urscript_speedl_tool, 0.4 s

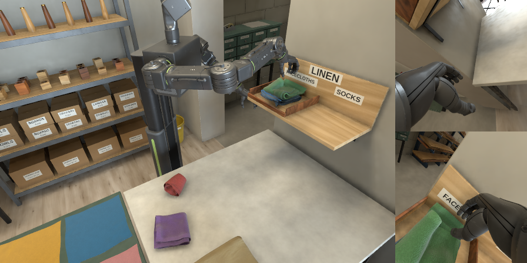R 390 465 1081, 15 99 9, 84 -17 51, 30, tips 12 18 104, 18 61 105, 3 61 105, -11 61 102, -23 63 92. L 258 751 1269, 12 99 -6, -90 13 42, 60, tips 13 -3 104, 18 -76 105, 3 -75 105, -11 -76 102, -23 -77 91. Base. Camera 907, -4 58 81, 100 8 0

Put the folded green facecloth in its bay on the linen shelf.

speedl(in_tool([-0.006, -0.064, -0.003, -0.02, -0.01, 0.00]), a=5) # right
rq_move(140) # right
set_thumb([0.002, -0.007, 0.000]) # right
set_index([0.000, 0.008, 0.000]) # right
set_middle([0.000, 0.008, 0.000]) # right
set_ring([0.000, 0.008, 0.000]) # right
set_little([0.000, 0.008, 0.000]) # right
speedl(in_tool([0.000, 0.000, 0.000, 0.00, 0.00, 0.00]), a=5) # left
rq_move(66) # left
set_thumb([0.000, 0.000, 0.000]) # left
set_index([0.000, 0.000, 0.000]) # left
set_middle([0.000, 0.000, 0.000]) # left
set_ring([0.000, 0.000, 0.000]) # left
set_little([0.000, 0.000, 0.000]) # left
set_base([0.000, 0.000, 0.000])
